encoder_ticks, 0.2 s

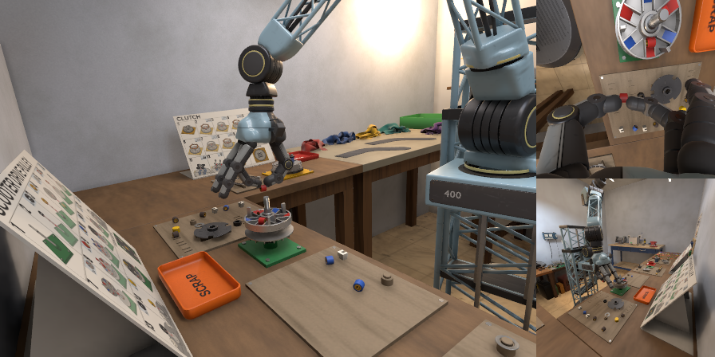R joints 15 19 -36 118 23 44 -46, 472 -386 106, 12 0 -99, 94 -33 11, 5, tips 0 -18 158, 30 103 173, 0 11 160, -30 106 171. Torso joints 389. Base. Camera 950 187 321, -64 -73 -26, -73 67 -9
2218,2266,1642,3390,2315,2550,1521,5,0,-18,158,30,103,173,0,11,160,-30,106,171,389,0,0,2048

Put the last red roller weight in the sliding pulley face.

2250,2234,1687,3338,2294,2677,1376,0,0,-12,155,30,99,175,0,2,155,-30,103,173,389,0,0,2048
